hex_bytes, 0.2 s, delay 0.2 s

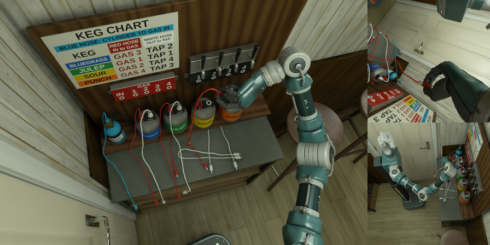R 119 676 414, -81 47 36, -29 21 -93, 10, tips 14 34 124, 23 58 125, 6 60 124, -10 43 56, -22 42 51. Base. Camera 2057, 0 91 42, 100 0 0

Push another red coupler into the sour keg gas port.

81A9726F87B677F7CDFFF8007E680D80D80D80D800800800800800800800800800800800800
